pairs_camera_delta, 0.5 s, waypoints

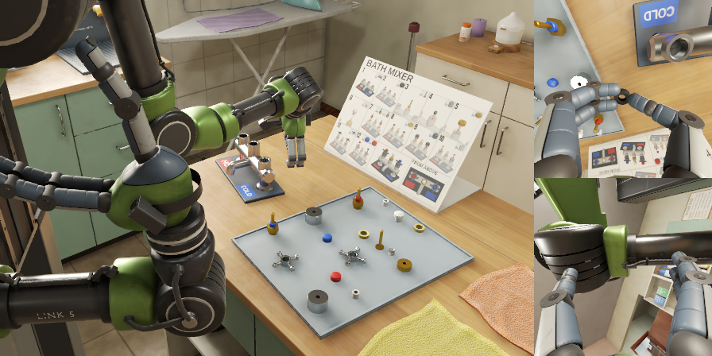R -192 -51 465, -72 -56 -41, -69 64 33, 126, tips 0 -75 146, 12 74 147, -12 74 147. L 64 -39 1361, 0 85 52, -16 -51 84, 10, tips 0 15 128, 12 -12 131, -12 -14 131. Base. Camera 1666, 0 -85 -53

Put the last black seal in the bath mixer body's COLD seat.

R: position x=+0 y=+0 z=+0 rotation rx=+0.1 ry=+0.0 rz=+0.0 index index_x=+0 index_y=+0 index_z=+0 middle middle_x=+0 middle_y=+0 middle_z=+0 | L: position x=-69 y=-37 z=+45 rotation rx=-0.2 ry=-0.1 rz=+0.3 grip=-10 thumb thumb_x=+0 thumb_y=-4 thumb_z=-2 index index_x=+0 index_y=+3 index_z=-2 middle middle_x=+0 middle_y=+3 middle_z=-2 | base forward=+0 left=+0 turn_left=+0.0
